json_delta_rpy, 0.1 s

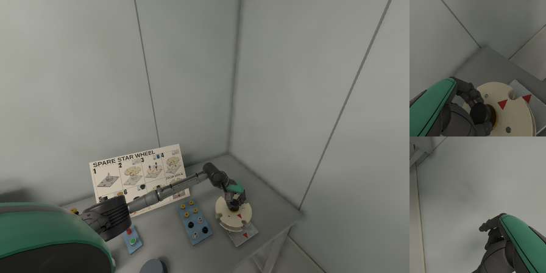R 211 -567 1134, 17 -33 -93, 98 15 13, 64, tips 15 -7 124, 15 101 125, 6 44 74, -10 41 66, -21 39 60. L 520 128 956, 0 0 -100, -73 68 0, 32, tips 21 -23 124, 24 -70 125, 5 -71 125, -11 -43 56, -22 -42 51. Base. Head 28 25. Camera 86 43 1489, 80 42 -43, 47 -88 -1

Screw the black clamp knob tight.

{"left": {"grip": 0.18}}
